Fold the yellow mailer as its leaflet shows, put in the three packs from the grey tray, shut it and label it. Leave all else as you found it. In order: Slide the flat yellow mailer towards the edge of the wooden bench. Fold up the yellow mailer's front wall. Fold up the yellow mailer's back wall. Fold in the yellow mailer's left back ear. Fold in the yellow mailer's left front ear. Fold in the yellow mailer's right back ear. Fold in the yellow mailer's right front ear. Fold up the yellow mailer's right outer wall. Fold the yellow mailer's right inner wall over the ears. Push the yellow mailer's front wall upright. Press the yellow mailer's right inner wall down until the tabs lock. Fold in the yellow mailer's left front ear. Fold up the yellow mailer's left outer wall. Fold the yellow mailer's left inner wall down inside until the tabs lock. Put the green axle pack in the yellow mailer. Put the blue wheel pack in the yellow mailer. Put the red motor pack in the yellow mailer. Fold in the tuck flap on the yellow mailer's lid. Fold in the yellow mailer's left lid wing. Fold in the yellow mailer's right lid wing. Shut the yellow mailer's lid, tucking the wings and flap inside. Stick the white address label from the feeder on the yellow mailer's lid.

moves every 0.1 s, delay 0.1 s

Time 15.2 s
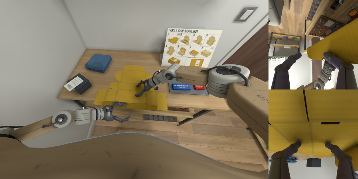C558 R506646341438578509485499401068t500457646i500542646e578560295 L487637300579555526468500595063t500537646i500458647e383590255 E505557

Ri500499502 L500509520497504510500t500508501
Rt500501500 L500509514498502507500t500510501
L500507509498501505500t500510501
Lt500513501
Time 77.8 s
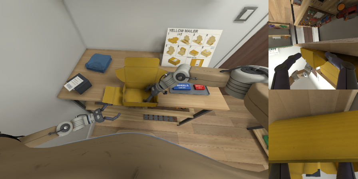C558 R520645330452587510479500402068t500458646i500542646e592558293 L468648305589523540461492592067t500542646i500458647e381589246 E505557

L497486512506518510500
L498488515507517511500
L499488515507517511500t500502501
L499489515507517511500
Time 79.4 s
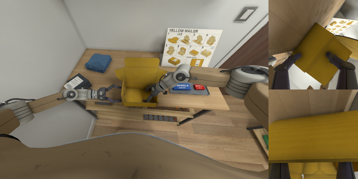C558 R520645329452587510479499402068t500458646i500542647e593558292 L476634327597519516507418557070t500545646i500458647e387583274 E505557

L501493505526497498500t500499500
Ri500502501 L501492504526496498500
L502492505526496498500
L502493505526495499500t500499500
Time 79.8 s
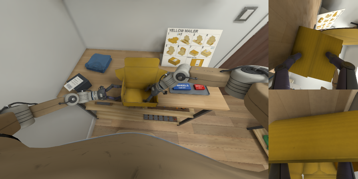C558 R520645329452587510479499402068t500458646i500542647e592558292 L476631330596508525502403523069t500543646i500458647e387586271 E505557

L502493504524496499500
L501495502516497499500
L501497501
hold
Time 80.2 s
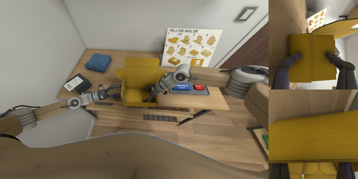C558 R520645330452587510479499402068t500458646i500542647e592558292 L476630331595501531501400500069t500543646i500457647e388588270 E505557

L501499500500500500500i500501500
L502498500500500501500
L504498501501499506500
L506497502501498513500
L507496502501498517500i500501500
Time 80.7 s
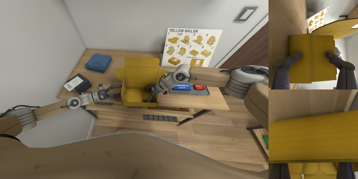C558 R520645329452587510479499402068t500458646i500542647e592558292 L477630332595506532507400499068t500543646i500458647e386586270 E505557

L507496502501498518500
L507497502501498518500
L508499502501498518500
Ri500503501 L508499502501498519500
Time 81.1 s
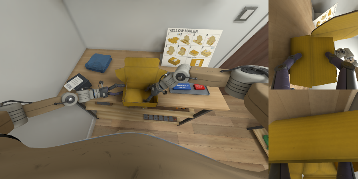C558 R520645330452587510479499402068t500458646i500542647e592558292 L480629333589528535531405498068t500543646i500458647e382580273 E505557

L508499502501498519500
L508500502502498518500
L509502502502498519500
L509502502502498520500t500499500
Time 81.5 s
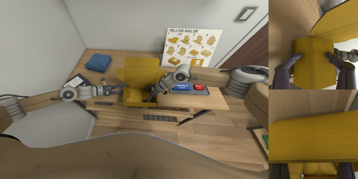C558 R520645330452587510479499402068t500458646i500542646e592558292 L482630334578549538554416497068t500543646i500458647e384577278 E505557

L508503502502498519500
L507505502502498516500t500498501
L505507503502498513500
L505508503502498512500
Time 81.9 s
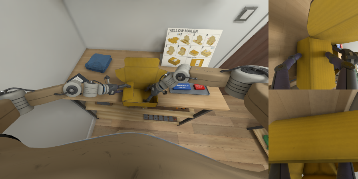C558 R520645330452587510479499402068t500458646i500542646e592558292 L484632335564565542572431496068t500543646i500458647e389577284 E505557

L505508503502498511500
L503505501501499507500t500499500
hold
hold
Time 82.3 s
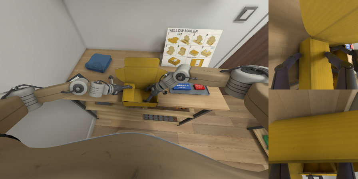C558 R520645330452587510479499402068t500458646i500542646e592558292 L485635336555571545580440496067t500542647i500458647e393577287 E505557

hold
L502503500501499507500t500500499i500505500
L503506501502499513500
L503507503503499515500i500505500
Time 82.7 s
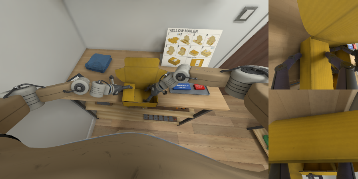C558 R520645330452587510479499402068t500458646i500542646e592558292 L486636336549574546585447496064t500542646i500461647e396578289 E505557

L502506504503498514500i500505500
L500505504503498513500i500505500
L499506503503499512500i500505500
L499506503503499511500i500505500
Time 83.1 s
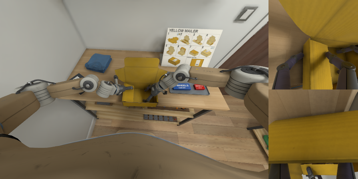C558 R520645330452587510479499402068t500458646i500542646e592558292 L485639338534580550593463496060t500543645i500466647e404578294 E505557

L499506503503499510500i500505500
L499504502503499512500i500505500
L499503501503499515500i500505500
L500500501503499515500i500505500e532508502
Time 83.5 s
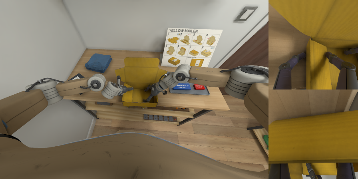C558 R520645330452587510479499402068t500458646i500542646e592558292 L485641339520582554598479495055t500543645i500472647e413579296 E505557

L500499501503499514500i500505500
Ri500502502 L500500500503499513500i500505500
L500500500503499512500i500505500
L499501500502500507500i500505500
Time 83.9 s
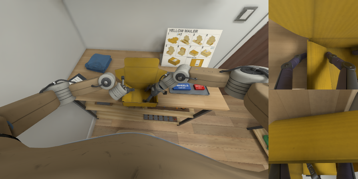C558 R520646329452587510479499402068t500458646i500542647e592559292 L484641340505581558600497495049t500543645i500477647e424582296 E505557

Ri500503502 L497503501502500503500i500505500
L495504502503500501500t500493500i500508497
L496503502503499500500
L497502502503499500500t500492500i500507498
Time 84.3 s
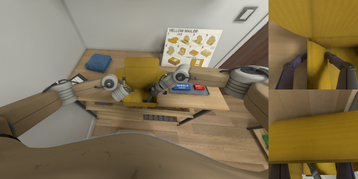C558 R520646329452587510479499402068t500458646i500542647e592559292 L483643340503579561600500496040t500540646i500483645e424581297 E505557

Rt500497501i500503501 L497501501503500500500t500493500i500506499
L497501500504500500500t500493500i500507499
L497501499504500500500t500491499i500508498
Lt500491499i500509498
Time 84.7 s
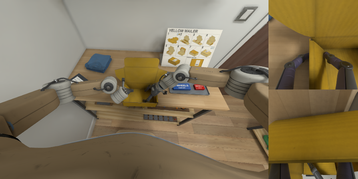C558 R520646330452587510479499402068t500458646i500542647e592559292 L482644341502576565600500496031t500535646i500488644e422579298 E505557

L498500499501500500500t500490498i500510497
Rt500496500 L499498499t500490498i500512496
L500496499t500490498i500513496
Lt500489498i500514495
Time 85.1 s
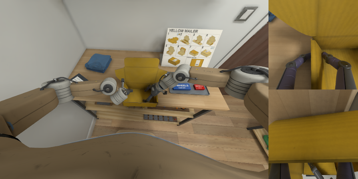C558 R520646329452587510479499402068t500458646i500542647e592559292 L482643341502576565600501496023t500530645i500491644e422579298 E505557

Lt500488498i500516494
Lt500487497i500518492
Lt500487497i500520491
Lt500486496i500522490
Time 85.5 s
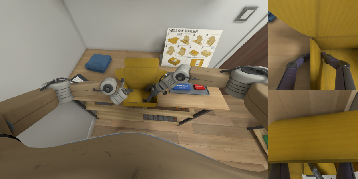C558 R520646329452587510479499402068t500458646i500542647e592558292 L482643341502576565600501496020t500528645i500491645e422579298 E505557

Ri500503501 Lt500485496i500523489
L501497500t500484495i500524488
L501496500t500483495i500525487
L501496499t500483494i500526485
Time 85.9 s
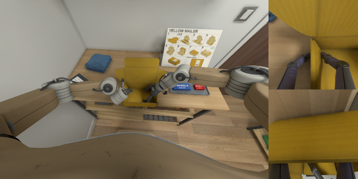C558 R520646329452587510479499402068t500458646i500542647e592559292 L482643341502576565600501496019t500528646i500492646e422580297 E505557

L501496499t500482494i500527485
Lt500481494i500528484
Lt500481493i500529483
Ri500502501 Lt500481493i500530482
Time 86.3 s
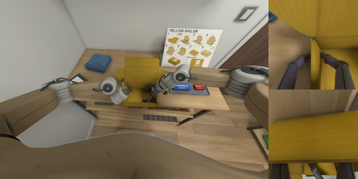C558 R520646329452587510479499402068t500458646i500542647e592558292 L481643341502576565600501496015t500525645i500493646e422580297 E505557

hold
Lt500483493i500530480
Rt500496500 Lt500481492i500533478
Lt500481492i500534477
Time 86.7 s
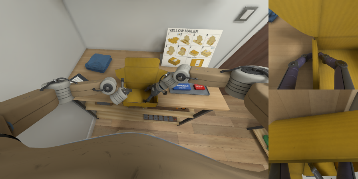C558 R520646329452587510478500402068t500458646i500542646e593558292 L481643341501576565600501496005t500517643i500496645e422580297 E505557

L504495498i500535476
L504494498t500484493i500536475
L504494498t500483492i500537473
Lt500482492i500537472
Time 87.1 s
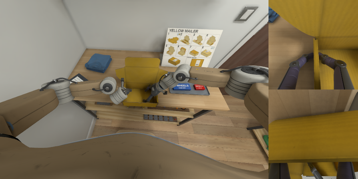C558 R520646329452587510479499402068t500457646i500542646e593558292 L481643341502576565600501496003t500517643i500497645e422580297 E505557

Lt500481491i500537471
Lt500480490i500538469
Lt500479490i500539468
Rt500498501 Lt500479489i500540467
Lt500478489i500541466
R501502498t500490501i500511501 L505496498502501499500t500483492i500534475
R500490498501501499500t500488500i500512501 L506497499503502499500t500488495i500528482
R498475499t500488500i500513501 L506498500503502499500t500492497i500522486
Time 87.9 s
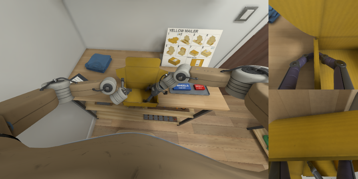C558 R520644329453588510478499402082t500450647i500548647e593558292 L482642341503574567600501495003t500518643i500498645e422579298 E505557

R498459499501501500500t500498500i500504500 L502499500502501499500t500494498i500517490
R500460498t500503500i500498499 Lt500499500i500508496
R500476498t500505500i500496499 Lt500502501i500504499
R500492499 Li500504498
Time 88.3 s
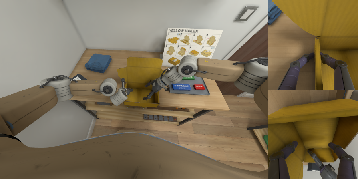C558 R520631329453587512477501403085t500449646i500551647e596551292 L483642341504573568600500494006t500521645i500499645e422577299 E505557

Ri500498500 Lt500499500i500505498
hold
hold
Li500504499
L499498498
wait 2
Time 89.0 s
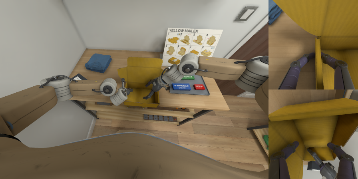C558 R520631329453587511477500403082t500450646i500549647e596550292 L482642341504573568600500494006t500522645i500499646e421577299 E505557

L499499499t500497500
hold
R498498499501499501500
R485494496507489505500
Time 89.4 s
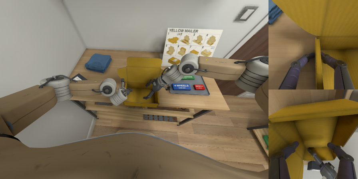C558 R520631329452587511477500403082t500450646i500549647e596551292 L482643341504573568600500494006t500522646i500499646e421577299 E505557

R470488494515477511500 Lt500497499i500505498
R462485492520471514500
R459485493521470515500
R454496495517474513500
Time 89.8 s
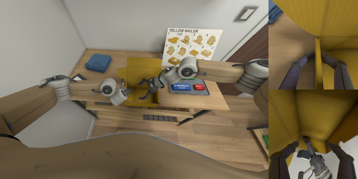C558 R505626327434575510512524404082t500450646i500549647e595553292 L482642341504573568600500494006t500522646i500499646e421577299 E505557

R452509497513481510500
R465515498508490506500
R484514499
R497512499
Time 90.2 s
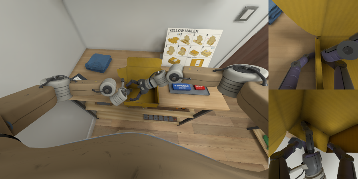C558 R491631326426567506526537411082t500450646i500549647e586560293 L482643341504573568600500494006t500522646i500499646e421577299 E505557

R501509499 L502498498501500500500
R501507499500500500500 L506499498505501500500
R500506499 L510499499511503499500
R500506498 L508498498513502499500i500506497
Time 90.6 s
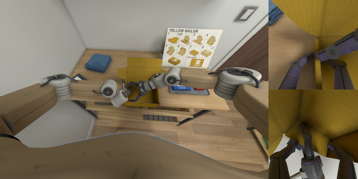C558 R491634327426567507526538411083t500449646i500549647e585562293 L484643341505568573600500493007t500520645i500497647e424574301 E505557

R500506498 L504497498513501499500t500497499i500510495
Rt500503500 L502498498510500499500t500497499
Rt500504500 L501500499508501499500t500496499i500514493
Rt500505501 L501502498505500499500t500496499i500515493
